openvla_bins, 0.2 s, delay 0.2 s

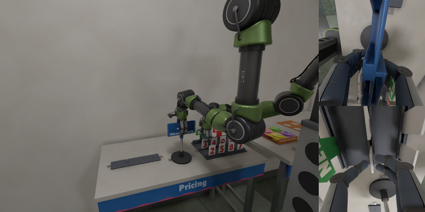R 304 224 1063, 3 96 28, 27 26 -93, 14, tips 0 -16 145, 12 15 147, -12 15 147. L 133 158 960, 4 98 21, -27 -19 94, 5, tips 0 11 144, 12 -11 146, -12 -11 146. Base. Camera 1337, -3 -96 -27

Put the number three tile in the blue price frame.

128 128 128 128 128 128 29 128 128 128 128 128 128 128 128 128 128 129 128 128 128 128 0 128 128 128 128 128 128 128 128 128 128 128 128
